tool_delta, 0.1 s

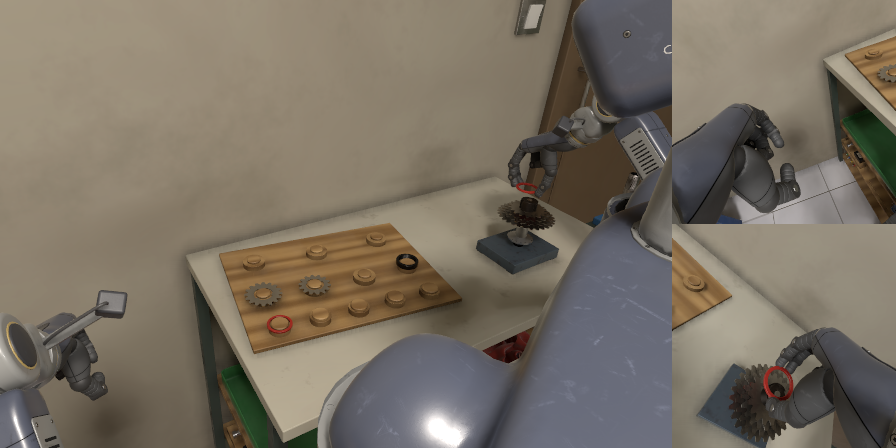R 409 430 913, -2 100 2, -54 -3 84, 38, tips 15 20 124, 24 73 125, 6 73 125, -10 43 56, -22 42 51. L -285 492 446, 21 94 26, 54 11 -84, 11, tips 17 -28 107, 18 -65 108, 6 -44 74, -10 -40 66, -21 -39 60. Base. Camera 1405, 2 51 86, 100 -4 0

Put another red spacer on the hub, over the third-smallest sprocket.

R481498511500500500485t501511498i500494499m500496499r500500500l501499501 L500500500500500500501t500500500i500500500m500500500r500500500l500500500 B500500500
